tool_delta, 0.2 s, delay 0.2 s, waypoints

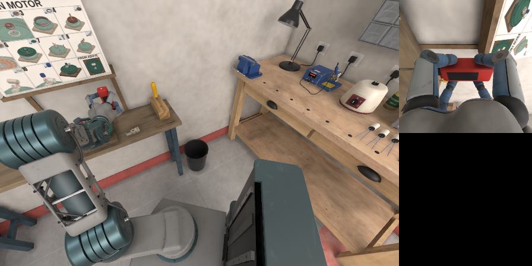R -453 451 630, -25 4 97, 68 -71 20, 57, tips 0 -38 156, 39 0 157, 0 39 157, -40 0 157. Base. Head -78 48. Camera 701, 0 74 67, 100 0 0

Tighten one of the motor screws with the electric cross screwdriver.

R545455467500499499486t500530485i454500475m500455474r547500475 B500500500 E500500
